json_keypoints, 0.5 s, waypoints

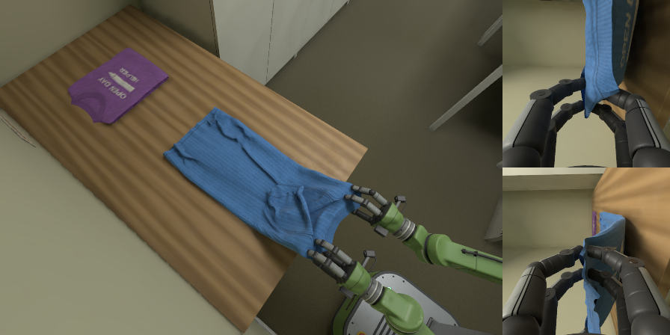R 598 -87 865, 100 4 -4, -4 0 -100, 0, tips 19 -9 144, 18 7 143, -18 8 144, -18 -8 144. L 589 108 864, 100 4 -4, -4 0 -100, 0, tips 18 8 144, 18 -6 144, -18 -8 144, -18 8 144. Base. Camera 672 289 1576, 26 -32 -91, -76 -65 1
{"right": {"points": [477.9, -92.0, 869.9, 598.1, -87.3, 875.5, 597.4, -87.2, 855.3], "thumb": [18.7, -8.8, 143.6], "index": [18.4, 7.4, 142.8], "middle": [-18.4, 7.7, 143.8], "ring": [-18.4, -7.9, 143.8]}, "left": {"points": [469.6, 102.9, 868.7, 589.0, 108.1, 854.0, 589.8, 108.2, 874.0], "thumb": [18.4, 8.4, 144.2], "index": [18.4, -6.3, 143.6], "middle": [-18.4, -8.2, 144.4], "ring": [-18.4, 8.3, 144.2]}, "base": [0.0, 0.0, 0.000]}

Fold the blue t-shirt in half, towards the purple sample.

{"right": {"points": [478.6, -92.7, 875.5, 598.8, -87.9, 878.8, 597.7, -87.9, 858.9], "thumb": [18.7, 15.1, 129.5], "index": [18.4, -25.7, 120.6], "middle": [-18.4, -26.3, 119.8], "ring": [-18.4, 26.1, 121.2]}, "left": {"points": [469.9, 103.7, 876.0, 589.0, 108.8, 859.2, 590.2, 108.9, 879.2], "thumb": [18.5, -16.1, 129.5], "index": [18.4, 28.0, 119.7], "middle": [-18.4, 28.5, 118.7], "ring": [-18.4, -28.2, 118.6]}, "base": [0.1, -0.1, 0.000]}
